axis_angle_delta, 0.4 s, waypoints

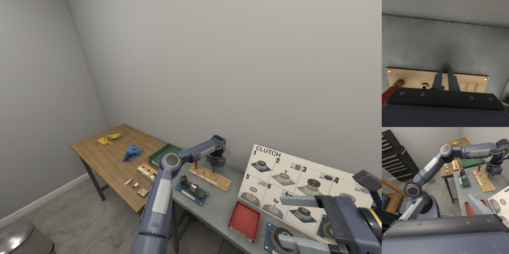R 310 -58 1226, -3 84 -54, 98 -8 -17, 110. L 649 230 921, 0 1 -100, -6 -100 -1, 13. Base. Camera 50 47 1554, 76 46 -46, 52 -86 0

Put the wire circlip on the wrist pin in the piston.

right position: 0.0 0.0 0.0
left position: 0.6 -0.1 -0.1; rotation: -0.56 -0.79 -0.25 0.3; gripper: 1.3
